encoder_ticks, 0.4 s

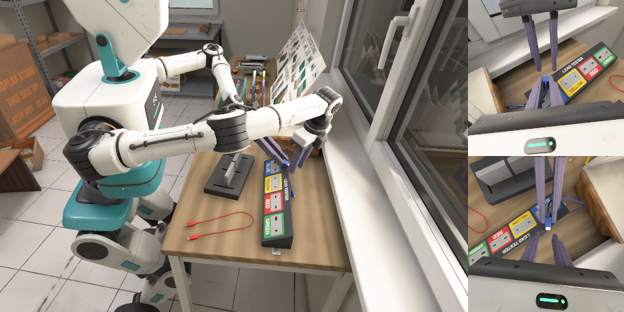R joints 102 5 -111 41 -55 89 -97, 578 -63 83, -15 16 -98, 78 63 -2, 33. L joints 93 36 -107 116 -151 39 73, 542 -23 77, 62 -57 -54, -67 -74 1, 16. Torso joints 224. Base. Camera 337 -744 657, 4 79 -61, 100 -6 0
3209,2108,786,2515,1423,3061,950,33,3106,2453,827,3365,331,2486,2878,16,224,0,0,2048

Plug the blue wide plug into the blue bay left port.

3266,2165,728,2620,1430,3010,1142,23,3106,2453,827,3364,331,2486,2878,0,224,0,0,2048
